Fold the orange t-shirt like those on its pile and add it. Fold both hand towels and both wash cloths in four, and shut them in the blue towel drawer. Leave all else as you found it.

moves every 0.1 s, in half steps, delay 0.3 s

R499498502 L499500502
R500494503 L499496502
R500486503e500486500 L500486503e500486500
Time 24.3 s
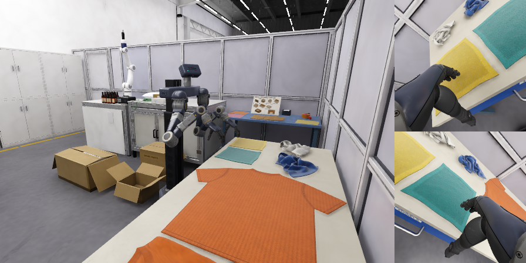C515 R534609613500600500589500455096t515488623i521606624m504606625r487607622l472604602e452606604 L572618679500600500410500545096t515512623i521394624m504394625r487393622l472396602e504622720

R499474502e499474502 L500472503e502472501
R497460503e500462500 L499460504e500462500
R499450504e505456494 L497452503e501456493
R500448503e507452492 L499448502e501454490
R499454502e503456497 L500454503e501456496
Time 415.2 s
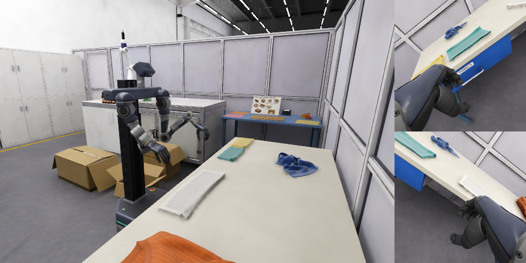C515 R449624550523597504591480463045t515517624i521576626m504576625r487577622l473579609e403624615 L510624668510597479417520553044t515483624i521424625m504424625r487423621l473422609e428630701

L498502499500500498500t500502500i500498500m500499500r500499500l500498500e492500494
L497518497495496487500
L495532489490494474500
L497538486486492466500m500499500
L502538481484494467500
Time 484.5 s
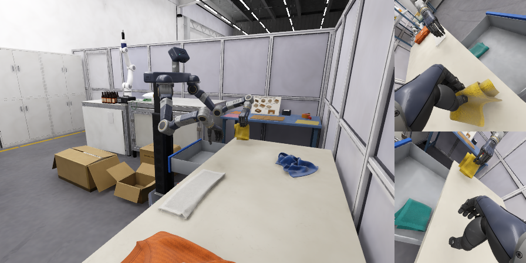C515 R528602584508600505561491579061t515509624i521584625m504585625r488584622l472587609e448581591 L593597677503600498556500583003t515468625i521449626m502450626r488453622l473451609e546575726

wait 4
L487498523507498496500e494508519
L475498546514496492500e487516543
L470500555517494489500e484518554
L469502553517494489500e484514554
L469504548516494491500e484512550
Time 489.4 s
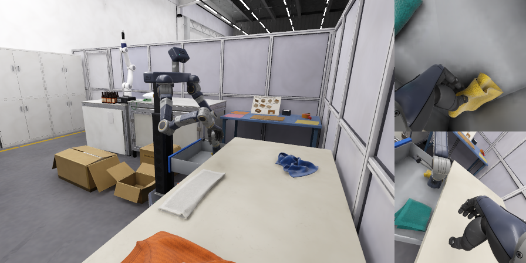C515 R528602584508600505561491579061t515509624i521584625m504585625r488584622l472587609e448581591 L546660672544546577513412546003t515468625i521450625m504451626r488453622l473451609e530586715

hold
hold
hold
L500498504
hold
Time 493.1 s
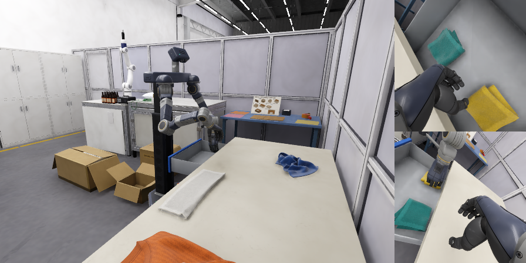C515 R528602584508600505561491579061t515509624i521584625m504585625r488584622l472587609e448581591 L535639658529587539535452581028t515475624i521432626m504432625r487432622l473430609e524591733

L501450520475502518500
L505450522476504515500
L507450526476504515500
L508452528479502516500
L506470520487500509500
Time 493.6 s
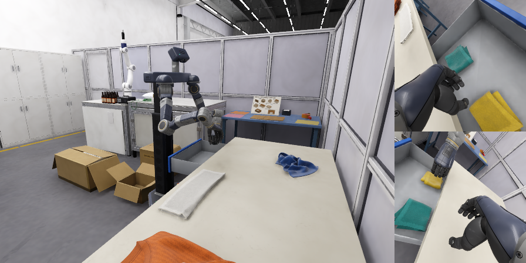C515 R528602584508600505561491579061t515509624i521584625m504585625r488584622l472587609e448581591 L536625661516597516543479588028t515475624i521432626m504432625r487432622l473430609e516595742

hold
hold
hold
L498500501500500500500
hold
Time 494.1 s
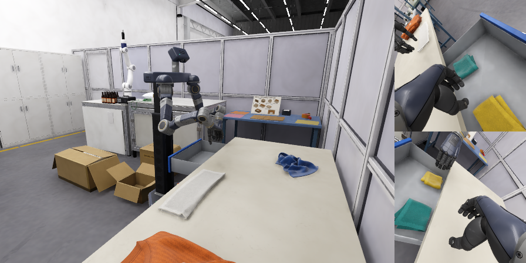C515 R528602584508600505561491579061t515509624i521584625m504585625r488584622l472587609e448581591 L536619665509599505544491589028t515475624i521432626m504432625r487432622l473430609e512596745

B500498500
B500493500
B500485500
B501477500
B501470499
B501463499
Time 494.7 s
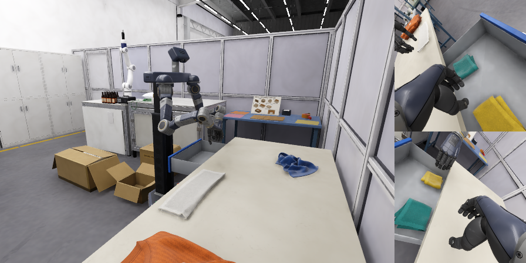C515 R527602583508600505561491579061t515509624i521584625m504585625r488584622l472587609e447581588 L536619663509599505544492589028t515475624i521432626m504432625r487432622l473430609e511596742

B501456499
B501450500
B501446499
B501442499
B501438499
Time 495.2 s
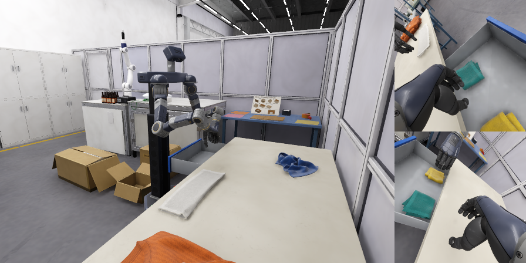C515 R518602565508600505561491579061t515509624i521584625m504585625r488584622l472587609e437581569 L527619645509599505545491589028t515475624i521432626m504432625r487432622l473430609e501596722

B501435499
B501433499
B501433499
B501433499
B501434499
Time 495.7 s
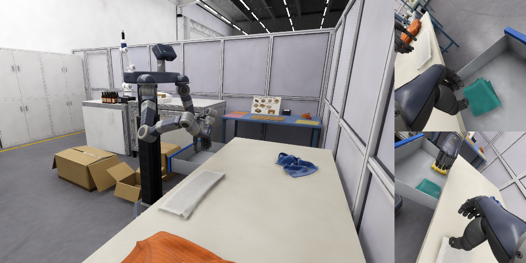C515 R502602535508600505561491579061t515509624i521584625m504585625r488584622l472587609e421581539 L511619615509599505545491589028t515475624i521432626m504432625r487432622l473430609e485596692

B501437499
B501440499
B501443499
B501448499
B501454499
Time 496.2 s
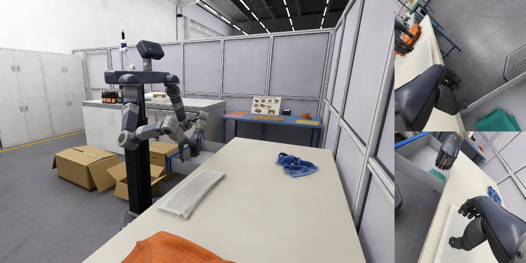C515 R485602502509599505561491578061t515509624i521584625m504585625r488584622l472587609e404581507 L494619583509599505545491589028t515475624i521432626m504432625r487432622l473430609e469596660

B501460500
B501466500
B501474500
B501481499
B500489499
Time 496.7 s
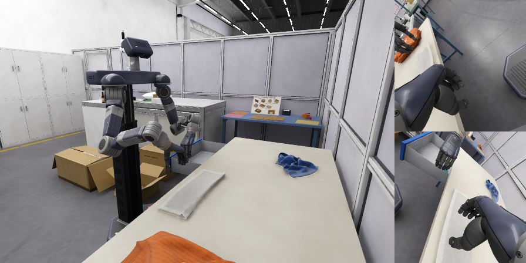C515 R472602479509599505561491578061t515509624i521584625m504585625r488584622l472587609e392581486 L482619560509599505545491589028t515475624i521432626m504432625r487432622l473430609e458596639

hold
hold
hold
hold
hold
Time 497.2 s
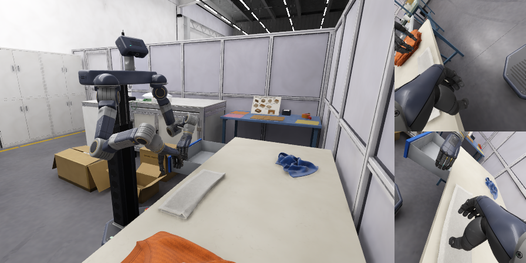C515 R469602473509599505562491578061t515509624i521584625m504585625r488584622l472587609e390581481 L479619553509599505546491589028t515475624i521432626m504432625r487432622l473430609e455596634

hold
hold
hold
R531510515497492502500
R563522527495484503500
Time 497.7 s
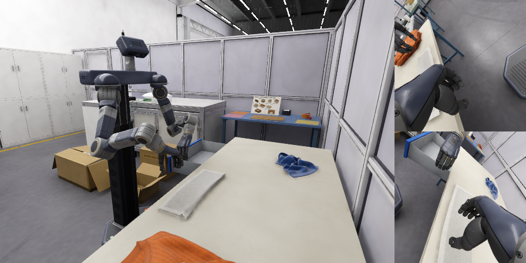C515 R469602473508600505562491578061t515509624i521584625m504585625r488584622l472587609e390581481 L479619553509599505546491589028t515475624i521432626m504432625r487432622l473430609e455596634

R574530530495482503500
R569534526495482503500
R563538522495482503500
R560542522494482501500
R556548519494484501500
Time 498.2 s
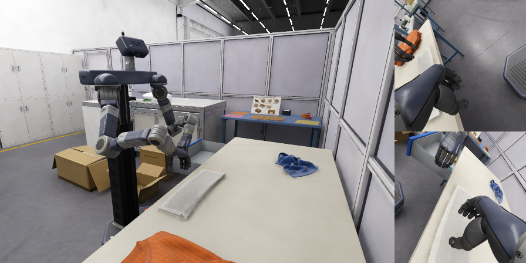C515 R482607477505600503553495585061t515509624i521584625m504585625r488584622l472587609e402576479 L479619553509599505546491589028t515475624i521432626m504432625r487432622l473430609e456596634

R551556517494486501500
R532564512496490500500
R513566507
R501546502499498498500
R498522501
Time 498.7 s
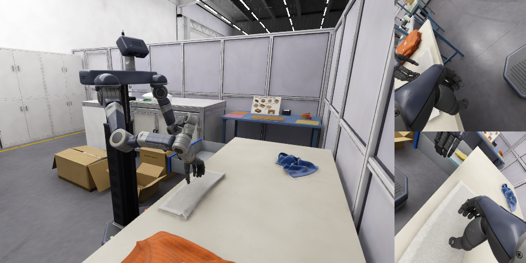C515 R497621482503600499539500592061t515509624i521584625m504585625r488584622l472587609e418570482 L479619553509599505546491589028t515475624i521432626m504432625r487432622l473430609e455596634

R498510501
R498510501
Ri501501500
R498508501
hold
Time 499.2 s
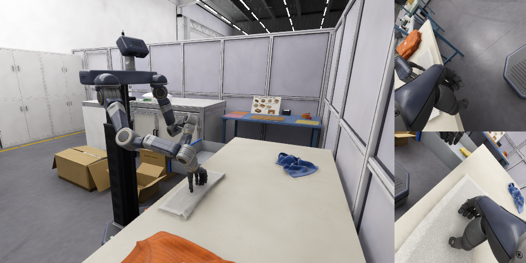C515 R498630482503600498538500593060t515509624i521584625m504585625r488584622l472587609e420570484 L479619554509599505546491589028t515475624i521432626m504432625r487432622l473430609e455596634

Rt500501500
Rt500505500i500495500m500496500r500496500l500496500
Rm500495500r500495500l500495500
Rt500505500i500494500l500495500
R496508500t500505500i500495500m500495500r500495500l500495500
Rt500505500i500495500m500495500r500495500l500495500
Rt500505500i500495500r500495500l500495500
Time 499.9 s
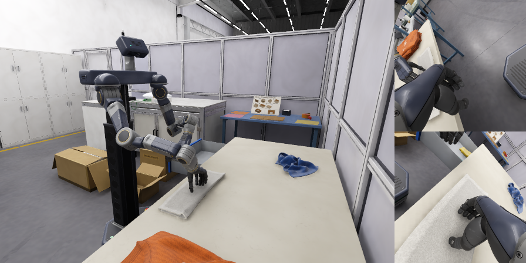C515 R499630482504600498538500593056t515510624i521581625m504581625r488581622l472582609e420570484 L479619554509599505546491589028t515475624i521432626m504432625r487432622l473430609e456596634

Rt500505500i500495500m500496500r500494500l500495500
Rt500505500m500496500r500494500l500495500
Rt500505500i500496500m500496500r500494500l500495500
Rt500501500i500496500m500496500r500494500l500495500
Ri500496500m500496500r500494499l500495500
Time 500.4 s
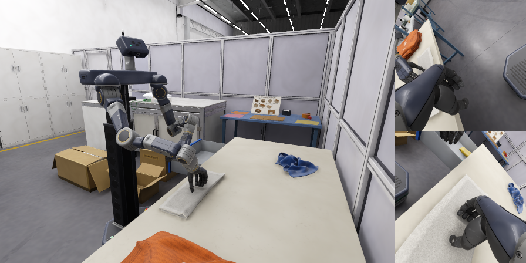C515 R499630482504600498538500593048t515513624i521576625m504576625r488573622l472575609e420570484 L479619554509599505546491589028t515475624i521432626m504432625r487432622l473430609e455596634

Rt500499500i500496500m500496500r500494499l500495500
Ri500496500m500496500r500494500l500495500
Ri500496500l500495500
Ri500496500m500496500r500495500l500494500
Ri500496500m500497501r500494500l500494500
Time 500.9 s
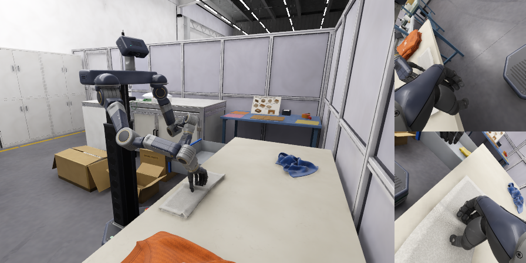C515 R499630482504600498538500593042t515513624i521571625m504570625r488564621l472567609e420570484 L479619554509599505546491589028t515475624i521432626m504432625r487432622l473430609e455596634

Rm500497501r500494500l501494500
Ri500496500m500496500r500494500l501494500
Rm500495500r500494499l500494500
Ri500497500r500494499l500495500
Ri500497500m500496500r500494500l500494500
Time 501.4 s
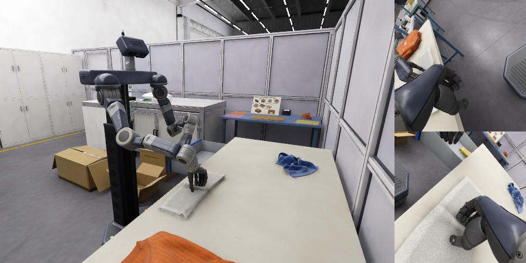C515 R499630483504600498538500593037t515513624i521566625m504565625r488557622l472558609e420570484 L479619554509599505546491589028t515475624i521432626m504432625r487432622l473430609e455596634

Ri500497500m500496500r500495500
Ri500497500m500496500
Ri500497500m500496500
Ri500497500m500496500
Ri500497500m500496500
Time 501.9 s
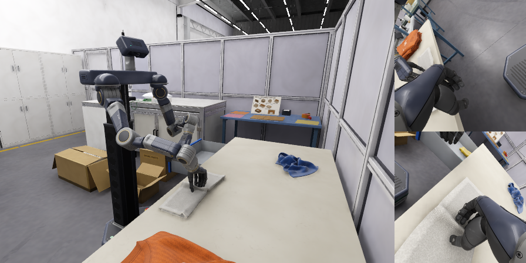C515 R499630483504600498538500593032t515513624i521561625m504559625r487548622l472550610e420570484 L479619554509599505546491589028t515475624i521432626m504432625r487432622l473430609e455596634

Ri500497500m500495500
Ri500497501m500495500
Ri500497501m500495500
Ri501496500m500495500
Ri501495500m500495500
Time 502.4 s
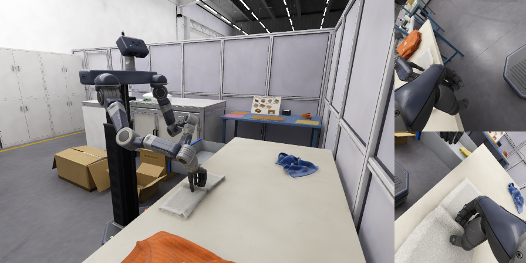C515 R499630483504600498538500593027t515513624i521557625m504553625r488547622l472549609e420570484 L479619554509599505546491589028t515475624i521432626m504432625r487432622l473430609e455596634

Ri500495500
Ri500496499
Rt500516499m500497499
Rt502531495i499491496m501494497
Rt504544487i498486493m501491495
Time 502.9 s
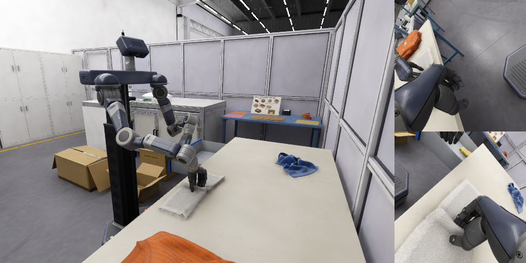C515 R499630483504600498538500593021t515513624i521549625m504548626r488547622l472549609e420570484 L479619554509599505546491589028t515475624i521432626m504432625r487432622l473430609e456596634

Rt505543484i498484491m501490494
Rt505542483i498483490
Ri497482490
hold
Rt505540483
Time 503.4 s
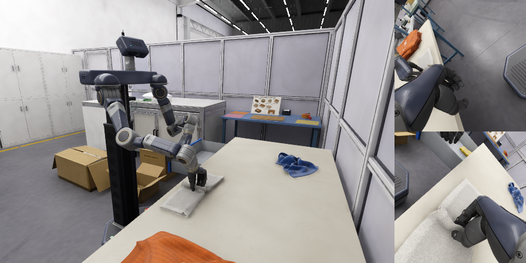C515 R499630482504600498538501593006t515525624i521545624m505546625r488547622l472549609e420570484 L479619553509599505546491589028t515475624i521432626m504432625r487432622l473430609e456596634

hold
Rt505541483
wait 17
R496486505
R496466505
R497452502e494490485
R498446501
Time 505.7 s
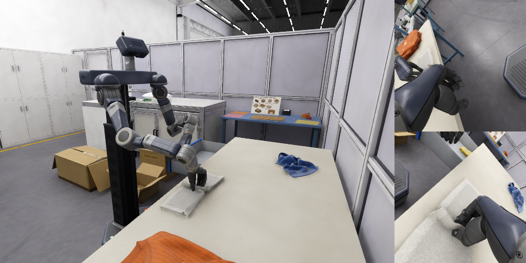C515 R498629482503600498538501593005t515527624i521547624m504546625r488547622l472549609e419570484 L479619553509599505546491589028t515475624i521432626m504432625r487432622l473430609e455596634

R497448502
R498448501
R498448501
R498450501
R497450502502502499500
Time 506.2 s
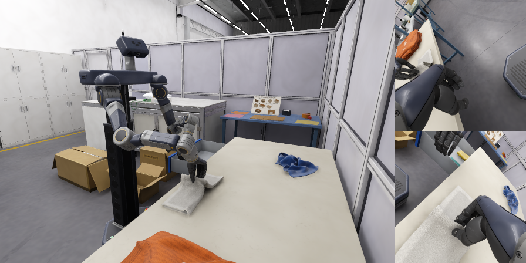C515 R498616482503600498538501593004t515527624i521547625m504547625r488547622l472549609e418568481 L479619554509599505546491589028t515475624i521432626m504432625r487432622l473430609e455596634

R497450502504502495500
R492450502506502494500
R489450501506502494500
R486450503505504497500
R486452503507504496500e489494488
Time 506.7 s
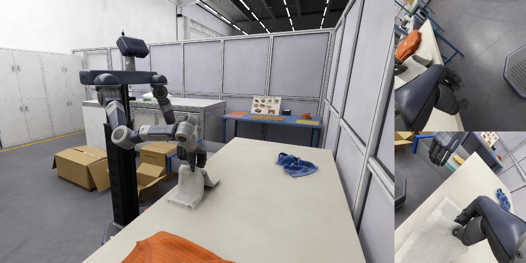C515 R498602482506600501539497592004t515528624i522547625m504547626r488547622l472549609e417566478 L479619553509599505546491589028t515475624i521432626m504432625r487432622l473430609e455596634

R487452505506502494500e489494488
R484452504504502495500e491496491
R482452505504504495500e489498492
R481454506503504496500
R479456507503504496500t505539483
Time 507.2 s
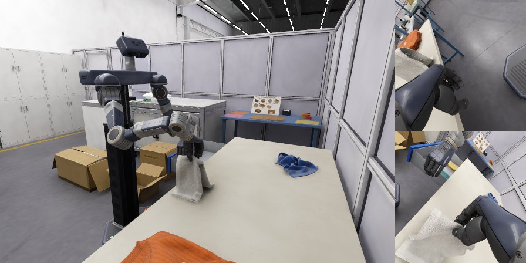C515 R494589483510599506541491591004t515528624i522548625m504548626r488547622l472549609e413566476 L479619553509599505546491589028t515475624i521432626m504432625r487432622l473430609e455596634

R477456508503504496500
R475456509503504496500
R476460511501504497500
R483474507501502497500
hold
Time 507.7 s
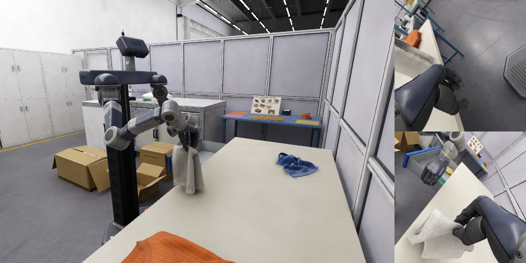C515 R489577485515599507544487589004t514529624i522548625m504548626r488547622l472549609e409566474 L479619553509599505546491589028t515475624i521432626m504432625r487432622l473430609e455596634

R499498503500500500500
R499500503
hold
hold
hold
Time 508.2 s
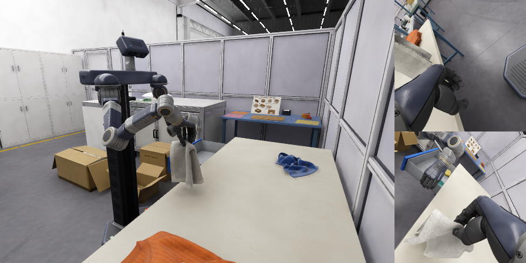C515 R487574486516598507545486588004t514529624i522548625m504548626r488547622l472549609e408567474 L479619553509599505546491589028t515475624i521432626m504432625r487432622l473430609e455596634

hold
hold
hold
hold
hold
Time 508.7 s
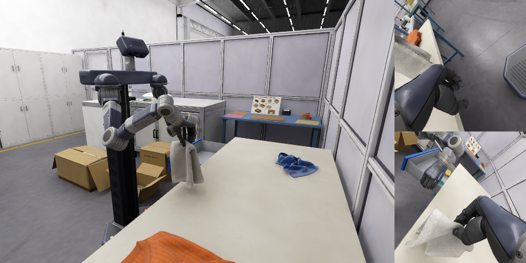C515 R487574486516598507545486588004t514529624i522548625m504548626r488547622l472549609e408567474 L479619553509599505546491589028t515475624i521432626m504432625r487432622l473430609e455596634

hold
hold
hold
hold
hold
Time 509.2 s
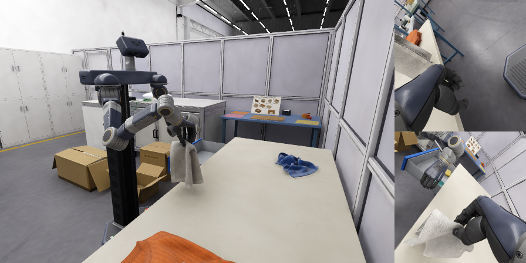C515 R487574486516598507545486588004t514529624i522548625m504548626r488547622l472549609e408567474 L479619553509599505546491589028t515475624i521432626m504432625r487432622l473430609e455596634

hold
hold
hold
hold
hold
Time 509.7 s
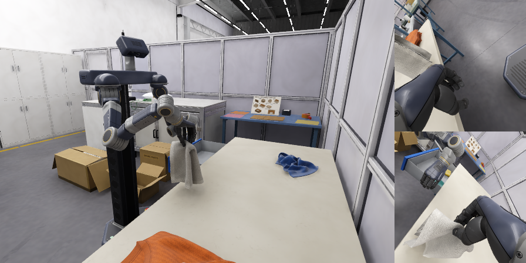C515 R487574486516598507545486588004t514529624i522548625m504548626r488547622l472549609e408567474 L479619553509599505546491589028t515475624i521432626m504432625r487432622l473430609e455596634

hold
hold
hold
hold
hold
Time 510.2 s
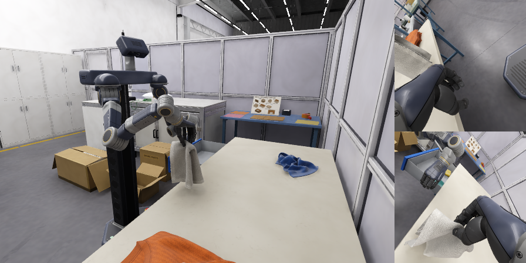C515 R487574486516598507545486588004t514529624i522548625m504548626r488547622l472549609e408567474 L479619553509599505546491589028t515475624i521432626m504432625r487432622l473430609e455596634

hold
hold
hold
B500501500
B500506500
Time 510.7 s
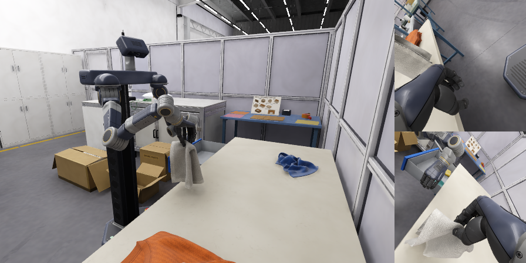C515 R487574486516598507545486588004t514529624i522548625m504548626r488547622l472549609e408567474 L479619553509599505546491589028t515475624i521432626m504432625r487432622l473430609e455596634

B499514500
B499524500
B499533500
B499540500
B498547500
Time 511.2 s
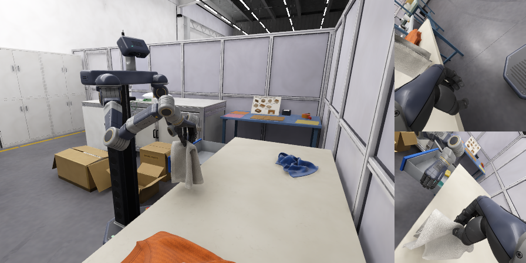C515 R489574490516598508545486588004t514529624i522548625m504548626r488547622l472549609e411567479 L481619558509599506546491589028t515475624i521432626m504432625r487432622l473430609e458596639

B498554500
B498559500
B498563500
B498566500
B498568500
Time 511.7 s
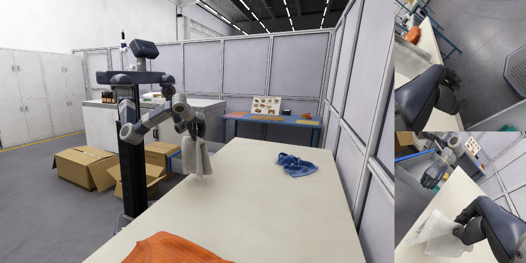C515 R502574514516598508545486588004t514529624i522548625m504548626r488547622l472549609e423567503 L493619582509599505546491589028t515475624i521432626m504432625r487432622l473430609e470596663

B497569500
B497569500
B498567500
B498564500
B498561500
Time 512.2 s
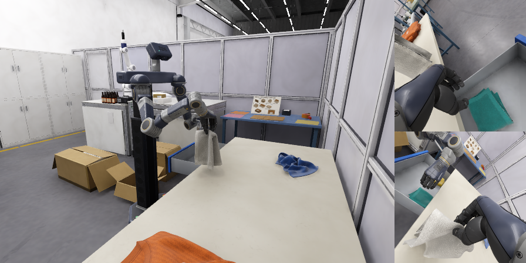C515 R519574548516598507545486588004t514529624i522548625m504548626r488547622l472549609e440567536 L511619616509599505546491589028t515475624i521432626m504432625r487432622l473430609e487596696

B498556500
B498549500
B499542500
B499534500
B499526500
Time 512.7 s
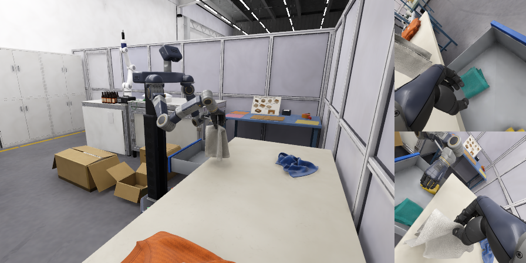C515 R534574577515599507545487588004t514529624i522548625m504548626r488547622l472549609e455567565 L525619645509599505546492589028t515475624i521432626m504432625r487432622l473430609e502596724

B499517500
B500508500
hold
hold
hold
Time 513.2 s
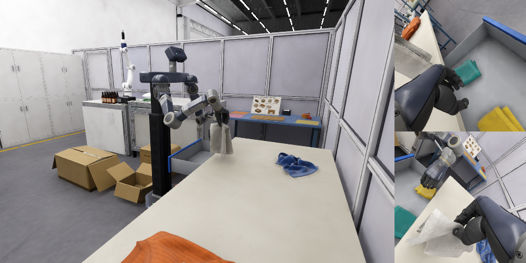C515 R540574588515599507545487588004t514529624i522548625m504548626r488547622l472549609e460567576 L531619656509599505546492589028t515475624i521432626m504432625r487432622l473430609e508596736

hold
hold
hold
hold
hold
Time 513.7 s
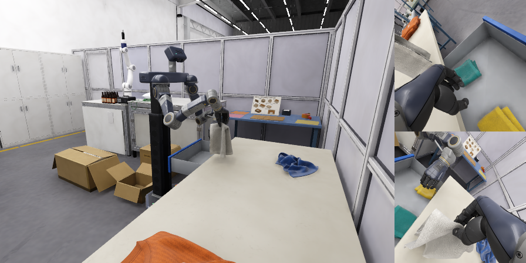C515 R539574587516598507545486588004t514529624i522548625m504548626r488547622l472549609e460567576 L531619655509599505546491589028t515475624i521432626m504432625r487432622l473430609e508596735

hold
hold
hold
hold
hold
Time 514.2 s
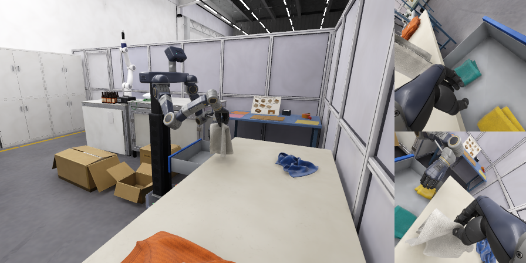C515 R539574587516598507545486588004t514529624i522548625m504548626r488547622l472549609e460567576 L531619655509599505546491589028t515475624i521432626m504432625r487432622l473430609e508596735

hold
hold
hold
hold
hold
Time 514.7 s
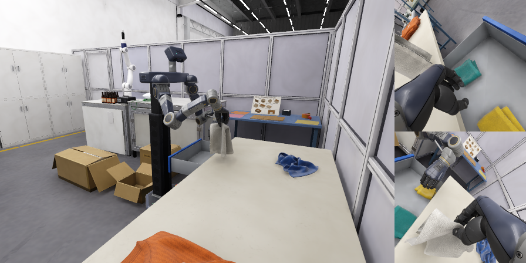C515 R539574587516598507545486588004t514529624i522548625m504548626r488547622l472549609e460567576 L531619655509599505546491589028t515475624i521432626m504432625r487432622l473430609e508596736

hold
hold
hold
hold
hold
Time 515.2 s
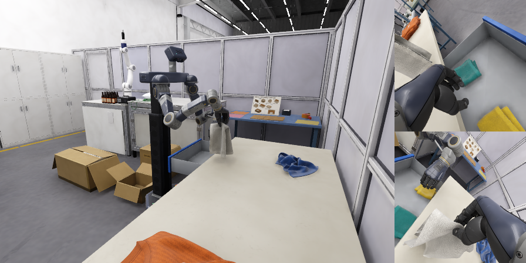C515 R539574587516598507545486588004t514529624i522548625m504548626r488547622l472549609e460567576 L531619655509599505546491589028t515475624i521432626m504432625r487432622l473430609e508596736

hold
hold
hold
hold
R469498490496500505500 L511492517498496501500
